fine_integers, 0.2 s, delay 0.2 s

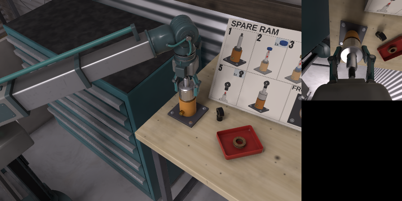R 529 662 998, 0 0 -100, 97 25 0, 56. Base. Camera 960 117 1646, -54 47 -70, 74 66 -13
52852,66203,99769,19272,24789,-17,5558,0,0,0

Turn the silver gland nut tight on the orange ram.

52858,66210,99788,24828,19227,-23,7082,3,0,-2
